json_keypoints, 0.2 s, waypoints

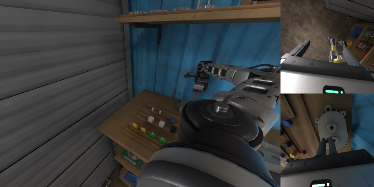R 82 -726 125, 0 1 -100, -1 -100 -1, 11. L 339 300 354, 0 0 -100, 0 -100 0, 110. Base. Head -58 32. Camera 87 -76 506, 45 -72 -53, -85 -53 0
{"right": {"points": [81.2, -726.3, 245.2, 81.7, -710.4, 125.3, 81.5, -741.0, 125.1]}, "left": {"points": [339.4, 300.5, 474.3, 339.4, 235.4, 354.3, 339.4, 365.4, 354.2]}, "base": [0.0, 0.0, 0.000], "head": [-1.013, 0.559]}

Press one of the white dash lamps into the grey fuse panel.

{"right": {"points": [65.9, -744.9, 248.2, 66.3, -734.3, 128.2, 66.0, -754.5, 128.1]}, "left": {"points": [339.8, 300.5, 474.2, 339.8, 235.5, 354.2, 339.8, 365.5, 354.2]}, "base": [-0.3, 0.0, 0.000], "head": [-1.011, 0.559]}
